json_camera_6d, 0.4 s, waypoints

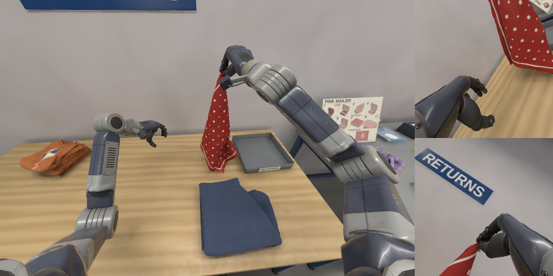R 60 -245 495, -28 -8 96, -19 -97 -14, 0, tips 16 38 125, 23 46 124, 6 47 126, -10 43 56, -22 42 51. L -230 7 659, 10 63 77, -46 72 -52, 52, tips 15 -13 125, 24 -80 125, 6 -81 126, -10 -40 66, -21 -39 59. Base. Head 0 40. Camera 1465, 0 -76 -65
{"right": {"position": [0.060, -0.245, 0.495], "rotation": [-0.941, 0.221, -0.256, -0.191, -0.972, -0.138], "gripper": 0.000, "thumb": [0.016, 0.038, 0.125], "index": [0.023, 0.046, 0.124], "middle": [0.006, 0.047, 0.126], "ring": [-0.010, 0.043, 0.056], "little": [-0.022, 0.042, 0.051]}, "left": {"position": [-0.230, 0.007, 0.659], "rotation": [0.881, 0.306, -0.362, -0.463, 0.716, -0.522], "gripper": 0.052, "thumb": [0.015, -0.013, 0.125], "index": [0.024, -0.080, 0.125], "middle": [0.006, -0.081, 0.126], "ring": [-0.010, -0.040, 0.066], "little": [-0.021, -0.039, 0.059]}, "base": [0.000, 0.000, 0.000], "head": [-0.001, 0.701]}

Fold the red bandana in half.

{"right": {"position": [0.060, -0.245, 0.495], "rotation": [-0.941, 0.221, -0.256, -0.191, -0.972, -0.138], "gripper": 0.000, "thumb": [0.021, 0.081, 0.101], "index": [0.017, 0.028, 0.114], "middle": [0.003, 0.027, 0.111], "ring": [-0.010, 0.044, 0.056], "little": [-0.021, 0.042, 0.051]}, "left": {"position": [-0.230, 0.007, 0.659], "rotation": [0.881, 0.306, -0.362, -0.463, 0.716, -0.522], "gripper": 0.053, "thumb": [0.015, -0.013, 0.125], "index": [0.024, -0.080, 0.125], "middle": [0.005, -0.081, 0.126], "ring": [-0.010, -0.040, 0.066], "little": [-0.021, -0.039, 0.059]}, "base": [0.000, 0.000, 0.000], "head": [-0.001, 0.701]}
